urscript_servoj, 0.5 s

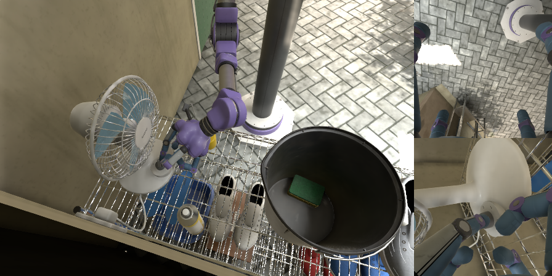R joints 33 4 70 -20 -99 -39, 726 -517 64, 23 -81 -53, 52 57 -64, 12, tips 0 2 177, 35 0 132, 0 34 132, -34 0 132. L joints 24 139 127 -69 103 -99, 328 364 441, 0 0 -100, 0 -100 0, 195, tips 0 110 179, 110 0 179, 0 -110 179, -110 0 179. Camera 1050 -326 759, -49 -6 -87, 2 100 -8
servoj([0.5699, 0.0768, 1.2204, -0.3560, -1.7289, -0.6772]) # right
rq_move(239) # right
set_thumb([0.000, 0.002, 0.177]) # right
set_index([0.035, 0.000, 0.132]) # right
set_middle([0.000, 0.034, 0.132]) # right
set_ring([-0.034, 0.000, 0.132]) # right
servoj([0.4215, 2.4210, 2.2166, -1.2071, 1.7919, -1.7192]) # left
rq_move(0) # left
set_thumb([0.000, 0.110, 0.179]) # left
set_index([0.110, 0.000, 0.179]) # left
set_middle([0.000, -0.110, 0.179]) # left
set_ring([-0.110, 0.000, 0.179]) # left

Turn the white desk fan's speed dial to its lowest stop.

servoj([0.5776, 0.0887, 1.1867, -0.3975, -1.6987, -0.6481]) # right
rq_move(233) # right
set_thumb([0.000, -0.003, 0.181]) # right
set_ring([-0.033, 0.000, 0.133]) # right
servoj([0.4221, 2.4196, 2.2168, -1.2086, 1.7929, -1.7193]) # left
